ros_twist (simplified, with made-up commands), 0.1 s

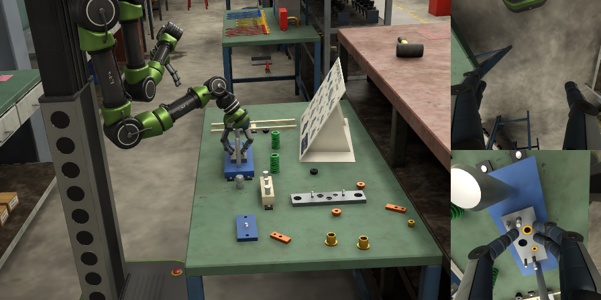R 452 -38 60, -4 0 -100, -98 20 4, 22, tips 0 -20 146, 12 19 147, -12 19 147. L 118 545 147, -1 5 -100, -95 30 2, 126, tips 0 75 145, 12 -74 147, -12 -74 147. Base. Camera 508 -1707 822, -5 91 -41, 100 3 -6

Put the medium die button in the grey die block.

right_twist: {linear: {x: 0.000, y: -0.003, z: 0.104}, angular: {x: 0.00, y: 0.00, z: 0.00}}
right_gripper: {position: 0.022}
right_thumb: {thumb_x: 0.000, thumb_y: 0.000, thumb_z: 0.000}
right_index: {index_x: 0.000, index_y: 0.000, index_z: 0.000}
right_middle: {middle_x: 0.000, middle_y: 0.000, middle_z: 0.000}
left_twist: {linear: {x: 0.000, y: 0.000, z: 0.000}, angular: {x: 0.00, y: 0.00, z: 0.00}}
left_gripper: {position: 0.126}
left_thumb: {thumb_x: 0.000, thumb_y: 0.000, thumb_z: 0.000}
left_index: {index_x: 0.000, index_y: 0.000, index_z: 0.000}
left_middle: {middle_x: 0.000, middle_y: 0.000, middle_z: 0.000}
cmd_vel: {linear: {x: 0.000, y: 0.000}, angular: {z: 0.00}}
